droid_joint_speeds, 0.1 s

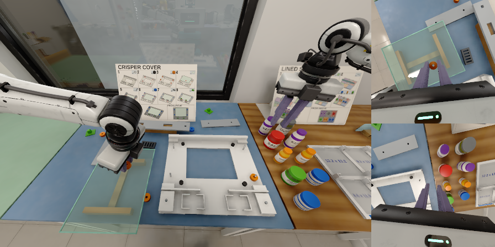R joints 101 57 -88 93 -84 101 -124, 480 -331 182, 0 0 -100, -33 -94 0, 24. L joints 107 38 -109 129 89 -94 -16, 349 211 98, 9 33 -94, 97 -26 0, 25. Torso joints 375. Base. Camera 151 2 497, 71 2 -71, 2 -100 0

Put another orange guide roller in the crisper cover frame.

[0.00, 0.00, 0.00, 0.00, 0.00, 0.00, 0.00, 0.81, -0.11, -0.76, 0.21, -0.03, -0.14, 0.06, -0.18, 0.99, 0.000, 0.000, 0.000, 0.00]
